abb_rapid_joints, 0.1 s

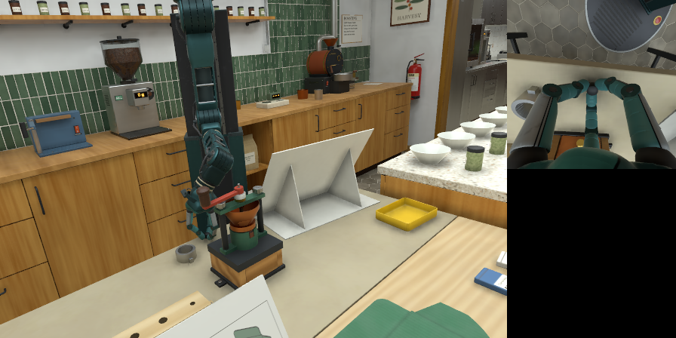R joints -8 -13 93 -40 -80 -85, 299 -41 816, 0 0 -100, -18 98 0, 11, tips 0 -13 152, 13 8 152, -11 7 151. Torso joints 835. Base. Camera 1244 65 1334, -95 6 -32, 9 99 -8
MoveAbsJ [-7.7,-13.0,92.5,-40.4,-80.1,-85.5], vmax, fine, tool0;
g_MoveTo 11.2;
Set_thumb [0.0,-13.0,151.8];
Set_index [13.3,7.7,151.9];
Set_middle [-11.4,6.6,151.5];
Set_torso [835.2];
Set_base [0.0,0.0,0.0];

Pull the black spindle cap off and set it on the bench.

MoveAbsJ [-7.8,-13.0,92.5,-40.4,-80.2,-85.4], vmax, fine, tool0;
g_MoveTo 0.0;
Set_thumb [0.0,4.9,141.3];
Set_index [-13.2,-3.3,134.9];
Set_middle [12.1,-3.4,136.0];
Set_base [0.2,0.0,0.0];
